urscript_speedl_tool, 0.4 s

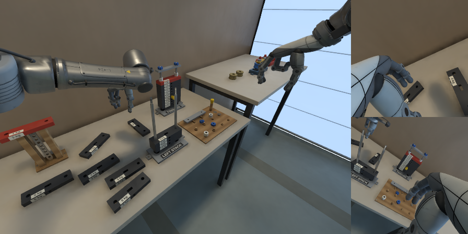R 321 199 462, 0 100 0, -59 0 81, 61, tips 12 12 134, 26 90 136, 7 90 136, -11 43 71. L -233 362 573, -5 100 -7, 88 1 -47, 62, tips 12 -12 134, 25 -90 136, 7 -90 136, -11 -43 71. Base. Head -11 36. Camera 571, 0 59 81, 100 0 0

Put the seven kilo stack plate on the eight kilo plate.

speedl(in_tool([0.000, 0.000, 0.000, 0.00, 0.00, 0.00]), a=5) # right
rq_move(104) # right
set_thumb([0.000, 0.000, 0.000]) # right
set_index([0.000, 0.000, 0.000]) # right
set_middle([0.000, 0.000, 0.000]) # right
set_ring([0.000, 0.000, 0.000]) # right
speedl(in_tool([-0.092, -0.159, 0.150, -0.04, 0.02, -0.21]), a=5) # left
rq_move(104) # left
set_thumb([0.000, 0.000, 0.000]) # left
set_index([0.000, 0.000, 0.000]) # left
set_middle([0.000, 0.000, 0.000]) # left
set_ring([0.000, 0.000, 0.000]) # left
set_base([0.000, 0.000, 0.000])
set_head([0.00, 0.00])
